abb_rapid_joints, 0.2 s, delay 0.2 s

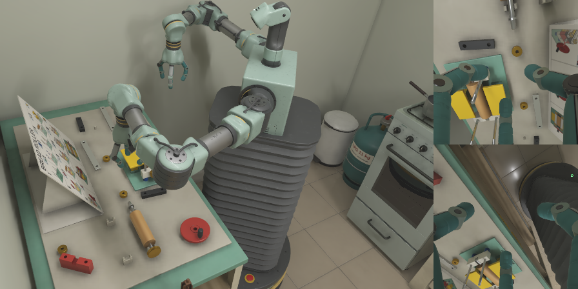R joints 102 37 -88 118 -117 116 62, 424 -148 1042, 2 -1 -100, -94 34 -2, 84, tips 0 -50 147, 43 25 147, -43 25 147. L joints 93 67 -81 115 -127 124 66, 417 354 1016, -1 0 -100, 49 87 -1, 51, tips 0 34 147, 28 -16 147, -29 -17 147. Torso joints 366. Base. Camera 30 1206 1847, 10 -77 -63, -98 -20 9
T_ROB_R: MoveAbsJ [101.6,37.4,-87.5,117.6,-117.3,116.0,61.9], vmax, fine, tool0;
T_ROB_R: g_MoveTo 83.8;
T_ROB_R: Set_thumb [0.0,-50.1,146.6];
T_ROB_R: Set_index [43.0,25.4,146.7];
T_ROB_R: Set_middle [-42.8,25.3,146.7];
T_ROB_L: MoveAbsJ [93.0,66.7,-81.3,114.9,-127.1,124.3,66.4], vmax, fine, tool0;
T_ROB_L: g_MoveTo 50.6;
T_ROB_L: Set_thumb [0.0,34.1,146.6];
T_ROB_L: Set_index [28.3,-16.2,146.7];
T_ROB_L: Set_middle [-28.7,-16.5,146.6];
Set_torso [366.0];
Set_base [0.0,0.0,0.0];

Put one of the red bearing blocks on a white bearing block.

T_ROB_R: MoveAbsJ [101.6,37.4,-87.6,117.5,-117.3,116.0,61.8], vmax, fine, tool0;
T_ROB_R: g_MoveTo 84.1;
T_ROB_R: Set_thumb [0.0,-49.8,146.6];
T_ROB_R: Set_index [43.0,26.4,146.8];
T_ROB_R: Set_middle [-42.5,25.5,146.8];
T_ROB_L: MoveAbsJ [93.8,73.2,-84.3,98.9,-130.4,123.5,54.1], vmax, fine, tool0;
T_ROB_L: g_MoveTo 54.2;
T_ROB_L: Set_thumb [0.0,35.3,147.2];
T_ROB_L: Set_index [30.4,-17.1,147.1];
T_ROB_L: Set_middle [-30.8,-17.5,147.0];
